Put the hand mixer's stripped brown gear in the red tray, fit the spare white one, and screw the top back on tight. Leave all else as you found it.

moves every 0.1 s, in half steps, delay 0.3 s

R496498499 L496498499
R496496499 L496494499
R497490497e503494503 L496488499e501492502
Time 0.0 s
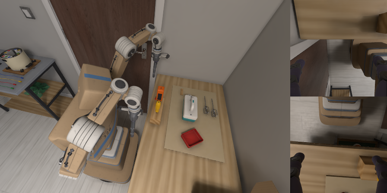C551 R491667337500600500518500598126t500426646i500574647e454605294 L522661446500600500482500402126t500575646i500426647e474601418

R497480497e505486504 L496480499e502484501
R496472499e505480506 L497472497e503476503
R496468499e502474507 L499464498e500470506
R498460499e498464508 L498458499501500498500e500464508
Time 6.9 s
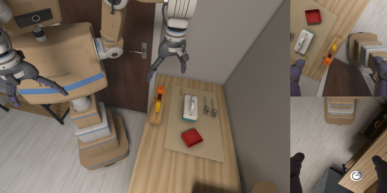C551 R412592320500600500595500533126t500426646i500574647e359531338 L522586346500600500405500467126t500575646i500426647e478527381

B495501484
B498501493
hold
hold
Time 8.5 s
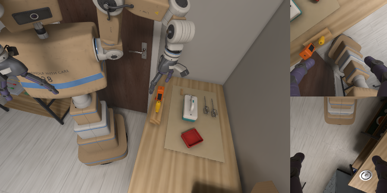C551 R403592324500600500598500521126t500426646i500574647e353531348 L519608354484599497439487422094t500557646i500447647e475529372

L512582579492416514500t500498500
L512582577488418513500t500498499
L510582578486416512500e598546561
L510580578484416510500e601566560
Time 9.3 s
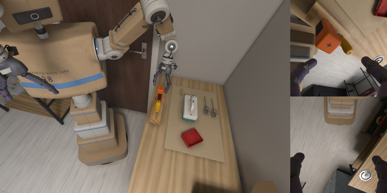C551 R403591324500600500598500521126t500426646i500574647e352531347 L526647387487590458562474426086t500552646i500450647e511542388

L501556530493466502500
L499544510498488499500
L498522501
hold
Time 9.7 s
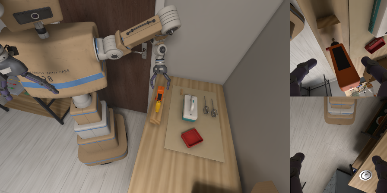C551 R403591324500600500598500521126t500426646i500574647e352531347 L529663401509584446593473473086t500552646i500450647e526562408

hold
L498496501
hold
hold
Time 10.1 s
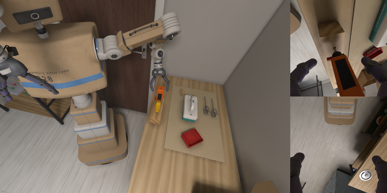C551 R403592324500600500598500521126t500426646i500574647e352531347 L529670402512583446594473479086t500552646i500450647e529568412

L498496501
L495494503
L495494503
hold
hold
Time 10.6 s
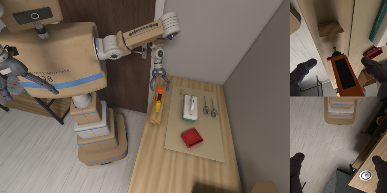C551 R403592324500600500598500521126t500426646i500574647e352531347 L529670402512584446594473478086t500552646i500450647e528568412

L496508484t500493500i500505500
L495522467498500499500t500487500i500511500e505510491
L493528460i500511500e508520486
L491528460i500511500e509522484
L492524464t500496500i500512500e508518486
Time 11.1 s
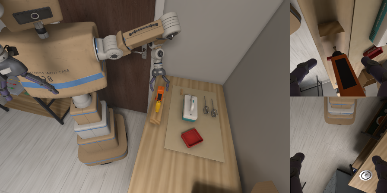C551 R403591324500600500598500521126t500426646i500574647e352531347 L529670401512583446594473479084t500551646i500450647e528568411

L492520472t500490500i500510500e504514493
L494510486t500496500i500505499e501508496
Lt500492498i500511497
L498496501t500488497i500520494
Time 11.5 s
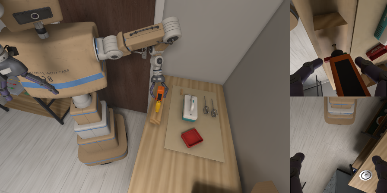C551 R403592324500600500598500521126t500426646i500574647e352531347 L528677392512583446594473479059t500539646i500464647e530572408

Lt500486497i500521494
L498496501t500483496i500521494
L499496502t500486498i500514497
L502498501t500489498i500510498
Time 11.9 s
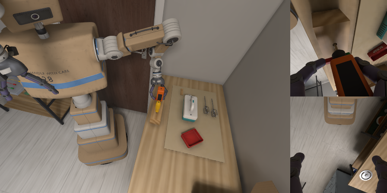C551 R403592324500600500598500521126t500426646i500574647e353531348 L527679390512583446594473479050t500534646i500468646e530573408

L502498501t500493499i500507499
L502498501t500496500i500505500
Lt500498500i500503500
Lt500499500i500502500
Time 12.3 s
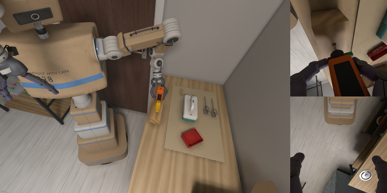C551 R403591324500600500598500521126t500426646i500574647e352531348 L528679390512583446594473479038t500529645i500475645e530573408

Li500501500
Lt500499500i500501500
Lt500499500i500501500
L498496501t500501500i500499500
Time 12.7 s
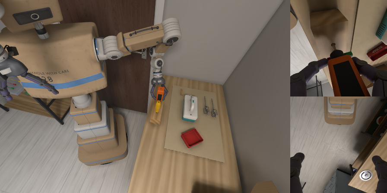C551 R403592324500600500598500521126t500426646i500574647e353531348 L528678390512583446594473479040t500530646i500473646e530572407

Lt500503500i500497500
L498494501t500505500i500495500
L499482504507498511500t500506500i500493501
L502470507516498524500t500503500
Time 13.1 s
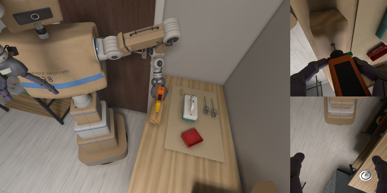C551 R403592324500600500598500521126t500426646i500574647e353531348 L528678390512583446594473479042t500531646i500472646e530572407

L503460505531498530500
L502458501544496526500i500498500
L500468492553496510500
L498484487556498496500
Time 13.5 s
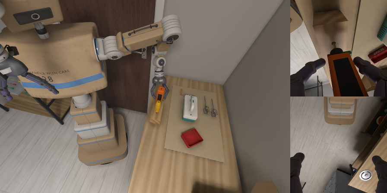C551 R403591324500600500598500521126t500426646i500574647e353531348 L529675391505587451596482478054t500537646i500466647e528566402

L493492488547500491500
L494496492531500493500
L496498499516500496500
hold
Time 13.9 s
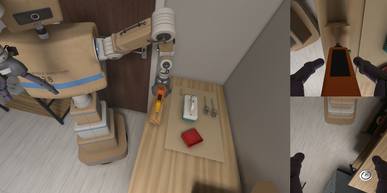C551 R403592324500600500598500521126t500426646i500574647e353531348 L529670390498599486598499478056t500537646i500464647e515554375

hold
hold
L499490498500508500500t500495500i500505500
L500486494501512502500
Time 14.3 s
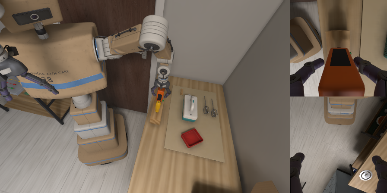C551 R403591324500600500598500521126t500426646i500574647e353531348 L529670389501600501598499478056t500537646i500464647e508554364

L501488498501508502500t500495500i500505500
L499494502t500495500i500505500
Lt500495500i500505500
Lt500495500i500505500
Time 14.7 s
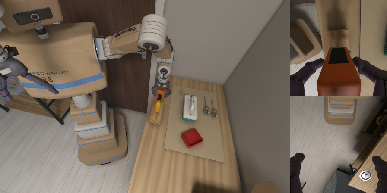C551 R403591324500600500598500521126t500426646i500574647e353531348 L529669388500600501596500473050t500533646i500467647e506553363

Lt500495500i500501500
Lt500499500i500501500
Lt500491497i500514496
Lt500483494i500528490
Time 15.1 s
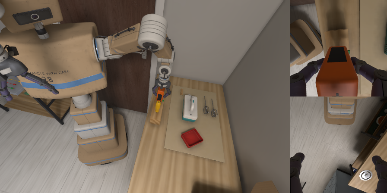C551 R403591324500600500598500521126t500426646i500574647e353531348 L529668388500600502596501472040t500528646i500471647e506553363

L498494501t500476490i500537484
L498474501i500535485
L496450501t500476490i500535485
L498426501
L500408500t500477491e447442515
L509412497e451448516
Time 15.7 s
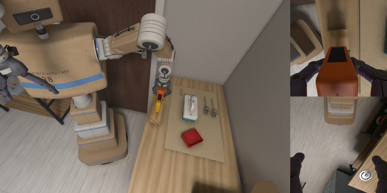C551 R403592324500600500598500521126t500426646i500574647e353531348 L529667388500600502596501472036t500525646i500473646e505552363

L526430489e471470514
L556458473e505496512
L586480459498500499500e536514513
L602492452e555528517
